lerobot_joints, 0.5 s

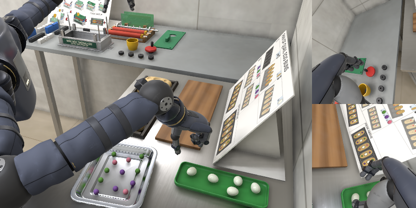R joints 84 81 -72 100 87 -65 7, 536 -424 89, 1 1 -100, 97 23 1, 50, tips 15 14 124, 24 79 125, 7 80 125, -10 40 66, -22 39 60. L joints 105 60 -65 109 82 -99 46, 501 280 254, 0 0 -100, -100 0 0, 96, tips 15 12 123, 21 -106 124, 4 -106 125, -13 -107 122, -28 -104 102. Torso joints 629. Camera 291 -941 605, 24 79 -56, 96 -30 -1
{"right_j1.pos": 83.8, "right_j2.pos": 80.6, "right_j3.pos": -71.8, "right_j4.pos": 100.3, "right_j5.pos": 87.1, "right_j6.pos": -64.5, "right_j7.pos": 7.1, "right_grip.pos": 52, "right_thumb_x.pos": 15.5, "right_thumb_y.pos": 14.3, "right_thumb_z.pos": 124.3, "right_index_x.pos": 24.1, "right_index_y.pos": 79.4, "right_index_z.pos": 125.1, "right_middle_x.pos": 6.6, "right_middle_y.pos": 79.9, "right_middle_z.pos": 125.4, "right_ring_x.pos": -9.6, "right_ring_y.pos": 40.3, "right_ring_z.pos": 65.7, "right_little_x.pos": -21.6, "right_little_y.pos": 38.8, "right_little_z.pos": 59.7, "left_j1.pos": 105.4, "left_j2.pos": 59.9, "left_j3.pos": -65.0, "left_j4.pos": 108.8, "left_j5.pos": 81.8, "left_j6.pos": -99.2, "left_j7.pos": 46.0, "left_grip.pos": 100, "left_thumb_x.pos": 15.1, "left_thumb_y.pos": 12.0, "left_thumb_z.pos": 123.1, "left_index_x.pos": 21.1, "left_index_y.pos": -105.7, "left_index_z.pos": 124.2, "left_middle_x.pos": 4.0, "left_middle_y.pos": -106.2, "left_middle_z.pos": 125.3, "left_ring_x.pos": -12.5, "left_ring_y.pos": -106.9, "left_ring_z.pos": 121.5, "left_little_x.pos": -28.1, "left_little_y.pos": -104.4, "left_little_z.pos": 102.2, "t1.pos": 629.4}

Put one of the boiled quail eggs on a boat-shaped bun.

{"right_j1.pos": 83.7, "right_j2.pos": 72.1, "right_j3.pos": -72.6, "right_j4.pos": 80.3, "right_j5.pos": 76.5, "right_j6.pos": -58.2, "right_j7.pos": 13.5, "right_grip.pos": 52, "right_thumb_x.pos": 15.6, "right_thumb_y.pos": 14.2, "right_thumb_z.pos": 124.3, "right_index_x.pos": 24.1, "right_index_y.pos": 78.7, "right_index_z.pos": 125.4, "right_middle_x.pos": 6.6, "right_middle_y.pos": 80.0, "right_middle_z.pos": 125.4, "right_ring_x.pos": -9.7, "right_ring_y.pos": 40.4, "right_ring_z.pos": 65.8, "right_little_x.pos": -21.0, "right_little_y.pos": 39.5, "right_little_z.pos": 58.9, "left_j1.pos": 105.3, "left_j2.pos": 59.9, "left_j3.pos": -64.9, "left_j4.pos": 108.9, "left_j5.pos": 81.8, "left_j6.pos": -99.2, "left_j7.pos": 46.0, "left_grip.pos": 100, "left_thumb_x.pos": 15.1, "left_thumb_y.pos": 12.0, "left_thumb_z.pos": 123.1, "left_index_x.pos": 21.1, "left_index_y.pos": -105.7, "left_index_z.pos": 124.2, "left_middle_x.pos": 4.0, "left_middle_y.pos": -106.2, "left_middle_z.pos": 125.3, "left_ring_x.pos": -12.5, "left_ring_y.pos": -106.9, "left_ring_z.pos": 121.5, "left_little_x.pos": -28.1, "left_little_y.pos": -104.4, "left_little_z.pos": 102.2, "t1.pos": 629.5}
